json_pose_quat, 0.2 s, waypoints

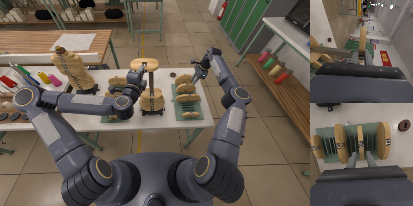R 664 -302 147, 0 27 -96, 100 0 0, 31. L 492 43 403, 96 -26 -8, 8 -1 100, 16. Base. Camera 46 -3 788, 56 -2 -83, -3 -100 0
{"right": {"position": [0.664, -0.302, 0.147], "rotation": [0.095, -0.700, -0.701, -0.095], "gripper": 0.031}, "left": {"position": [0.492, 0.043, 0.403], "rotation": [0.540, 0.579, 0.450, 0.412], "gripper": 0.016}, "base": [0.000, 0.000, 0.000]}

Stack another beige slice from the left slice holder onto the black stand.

{"right": {"position": [0.665, -0.302, 0.147], "rotation": [0.092, -0.701, -0.701, -0.094]}, "left": {"position": [0.479, 0.017, 0.400], "rotation": [0.559, 0.562, 0.434, 0.429], "gripper": 0.000}}
